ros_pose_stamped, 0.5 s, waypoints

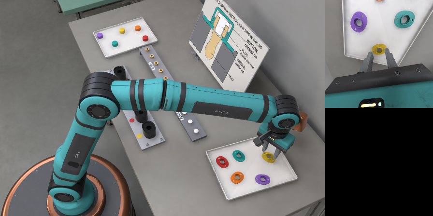R 831 -140 899, 0 0 -100, -62 79 0, 34. Camera 407 -778 2003, 6 63 -78, 99 -13 -4
pose: {position: {x: 0.8310, y: -0.1405, z: 0.8991}, orientation: {x: -0.326, y: 0.945, z: -0.001, w: 0.002}}
gripper: {position: 0.0340}

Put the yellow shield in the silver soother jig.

pose: {position: {x: 0.8333, y: -0.1386, z: 0.8725}, orientation: {x: -0.325, y: 0.946, z: -0.003, w: 0.004}}
